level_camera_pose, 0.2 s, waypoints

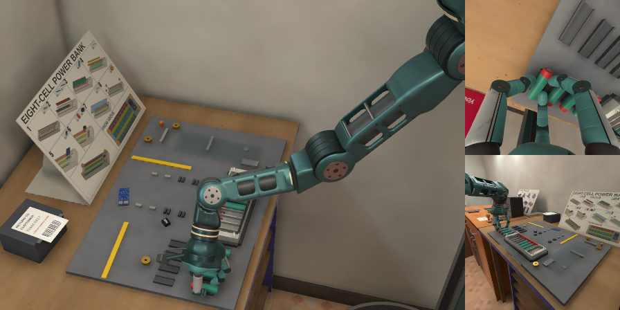R -66 1235 881, 0 100 0, 27 0 96, 25, tips 0 -21 153, 17 10 153, -18 10 152. Base. Camera 1267, 0 68 73, 100 0 0
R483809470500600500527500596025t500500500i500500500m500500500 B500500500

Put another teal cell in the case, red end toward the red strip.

R483809470500600500527500596005t500512494i489493493m511493494
